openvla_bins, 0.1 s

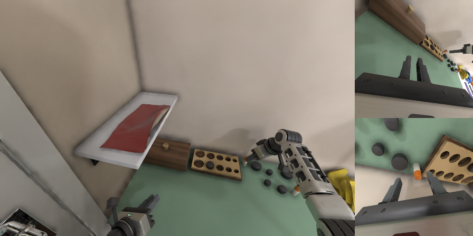R 373 192 658, -12 56 82, -95 18 -26, 62. L -86 295 495, 45 -15 88, 84 -27 -47, 15. Base. Head 0 34. Camera 615, 0 -83 -56

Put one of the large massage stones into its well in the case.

136 133 131 128 128 128 143 128 128 128 128 128 128 34 128 128 128 128 128
